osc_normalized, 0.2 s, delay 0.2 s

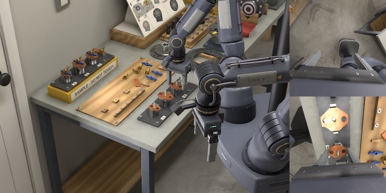R 233 -385 58, 0 0 -100, 71 -71 0, 60. L 342 285 309, 0 0 -100, 0 -100 0, 110. Base. Camera 718 1267 1210, -17 -80 -58, -98 21 -1

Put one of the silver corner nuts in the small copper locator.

[0.000, -0.001, 0.020, 0.000, 0.000, 0.000, -0.37, 0.000, 0.000, 0.000, 0.000, 0.000, 0.000, -1.00, 0.000, 0.000, 0.000]
